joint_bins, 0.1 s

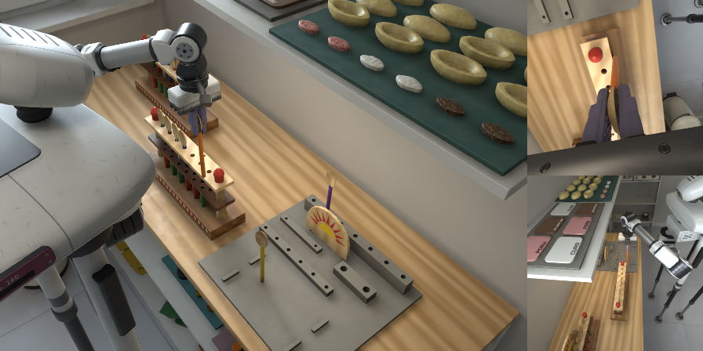R joints -79 109 54 126 52 105 -136, 534 47 367, 0 -1 -100, -98 21 0, 9. Torso joints 676. Base. Camera -81 -675 1101, 55 47 -69, 65 -76 0

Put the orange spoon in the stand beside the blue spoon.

124 126 134 119 135 130 143 1 128 128 128 128
